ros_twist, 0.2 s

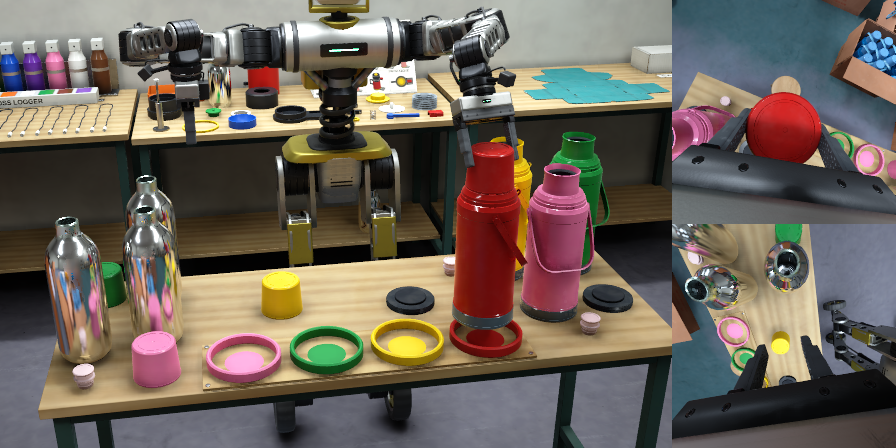R 431 -380 411, 0 0 -100, -100 -1 0, 46. L 694 194 412, 48 10 -87, 18 -98 -1, 85. Base. Camera 2176 -327 973, -90 13 -41, 15 99 -1

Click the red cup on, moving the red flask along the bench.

right_twist: {linear: {x: 0.000, y: 0.000, z: 0.000}, angular: {x: 0.00, y: 0.00, z: 0.00}}
right_gripper: {position: 0.046}
left_twist: {linear: {x: 0.027, y: 0.038, z: -0.063}, angular: {x: -0.01, y: -0.02, z: 0.07}}
left_gripper: {position: 0.075}
cmd_vel: {linear: {x: 0.000, y: 0.000}, angular: {z: 0.00}}
